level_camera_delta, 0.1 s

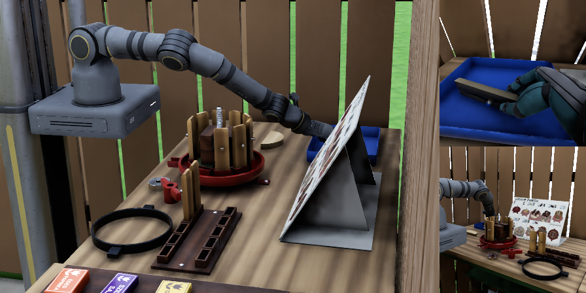R 293 641 1740, 35 73 59, 86 0 -51, 9, tips 13 26 105, 20 48 105, 5 47 105. Base. Camera 670, -1 35 94, 100 4 0

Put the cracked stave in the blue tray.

R500500500500500500491t500504499i499498500m500497498 B500500500
